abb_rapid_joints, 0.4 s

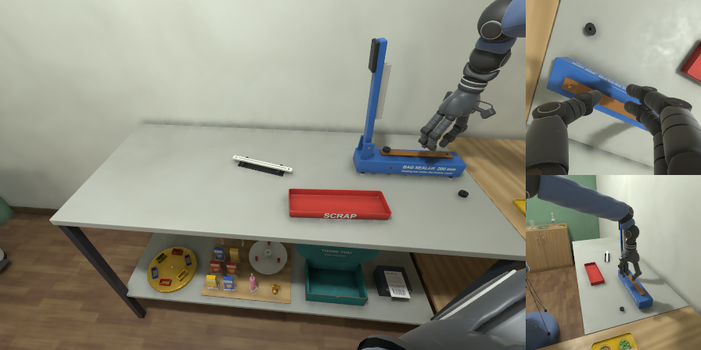R joints 3 121 -25 99 -62 28 14, 500 -834 147, 2 3 -100, 9 100 3, 37, tips 0 -30 176, 15 29 178, -15 29 178. Torso joints 565. Camera 130 -44 590, 69 -32 -65, -42 -91 0
MoveAbsJ [3.0,121.0,-24.9,98.9,-62.3,28.4,13.7], vmax, fine, tool0;
g_MoveTo 37.3;
Set_thumb [0.0,-30.5,176.0];
Set_index [15.2,29.4,177.8];
Set_middle [-15.2,29.2,177.8];
Set_torso [565.1];

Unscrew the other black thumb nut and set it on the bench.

MoveAbsJ [-1.5,116.2,-14.2,95.8,-69.8,26.3,54.8], vmax, fine, tool0;
g_MoveTo 37.4;
Set_thumb [0.0,-30.4,176.1];
Set_index [15.2,29.0,177.8];
Set_middle [-15.2,29.5,178.6];
